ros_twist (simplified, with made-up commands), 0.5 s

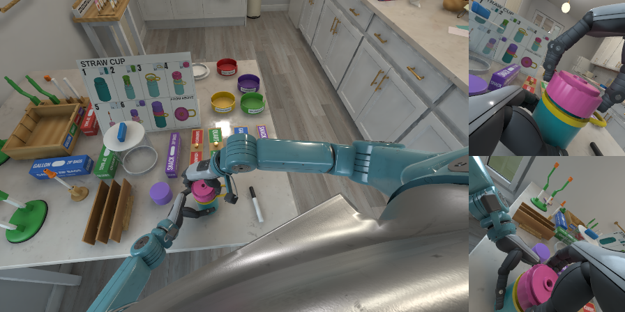R 364 -77 1015, 0 0 -100, 68 73 0, 66, tips 15 6 124, 20 87 125, 4 87 125. L 363 -79 932, -8 -93 -36, -100 9 0, 63, tips 15 -10 125, 21 -87 126, 4 -89 125. Base. Camera 82 -33 1570, 51 -26 -82, -46 -89 0

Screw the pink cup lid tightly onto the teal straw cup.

right_twist: {linear: {x: 0.004, y: -0.002, z: 0.000}, angular: {x: 0.01, y: -0.01, z: -1.98}}
right_gripper: {position: 0.049}
right_thumb: {thumb_x: 0.005, thumb_y: 0.066, thumb_z: -0.028}
right_index: {index_x: -0.001, index_y: -0.044, index_z: -0.013}
right_middle: {middle_x: 0.000, middle_y: -0.025, middle_z: -0.007}
left_twist: {linear: {x: 0.000, y: 0.000, z: 0.000}, angular: {x: 0.00, y: 0.00, z: 0.00}}
left_gripper: {position: 0.048}
left_thumb: {thumb_x: 0.000, thumb_y: 0.000, thumb_z: 0.000}
left_index: {index_x: 0.000, index_y: 0.000, index_z: 0.000}
left_middle: {middle_x: 0.000, middle_y: 0.000, middle_z: 0.000}
cmd_vel: {linear: {x: 0.000, y: 0.000}, angular: {z: 0.000}}
